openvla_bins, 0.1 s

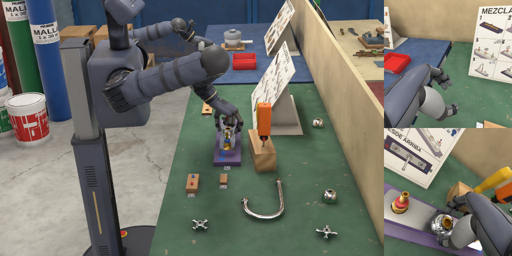R 137 4 1763, 6 90 43, 97 6 -25, 48, tips 15 15 124, 24 78 125, 6 78 125, -10 40 66, -22 40 58. L 90 -318 2180, 30 95 -1, -86 26 -43, 38, tips 15 -21 124, 23 -74 125, 6 -73 126, -10 -41 66, -21 -39 60. Base. Camera 838, -6 -90 -43

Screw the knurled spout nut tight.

128 128 128 126 91 111 128 128 128 128 128 128 128 128 128 128 128 128 128 129 128 129 128 128 128 128 128 128 100 128 128 128 128 128 128 128 128 128 128 128 128 128 128 128 128 128 128
